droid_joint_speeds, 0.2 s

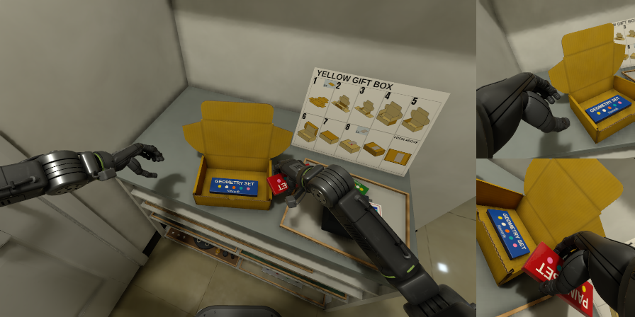R joints 10 31 -27 121 21 -66 18, 478 -130 881, 16 7 -98, 91 38 17, 50, tips 12 6 105, 18 69 105, 4 70 105, -10 70 102, -23 66 91. L joints 94 78 -121 121 44 -12 74, 473 220 960, 9 -54 -84, -97 13 -19, 35, tips 13 -15 105, 18 -63 105, 3 -63 105, -10 -64 102, -23 -66 92. Torso joints 757. Base. Camera 129 1 1421, 63 0 -78, 0 -100 0

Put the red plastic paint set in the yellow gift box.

[0.00, -0.53, -0.12, -0.07, -0.92, -0.36, 0.54, 0.56, 0.000, 0.000, 0.000, 0.000, 0.000, 0.000, 0.000, 0.000, 0.000, 0.000, 0.000, 0.000, 0.000, 0.000, 0.000, 0.00, 0.00, 0.00, 0.00, 0.00, 0.00, 0.00, 0.56, 0.000, 0.000, 0.000, 0.000, 0.000, 0.000, 0.000, 0.000, 0.000, 0.000, 0.000, 0.000, 0.000, 0.000, 0.000, 0.000, 0.000, 0.000, 0.00]
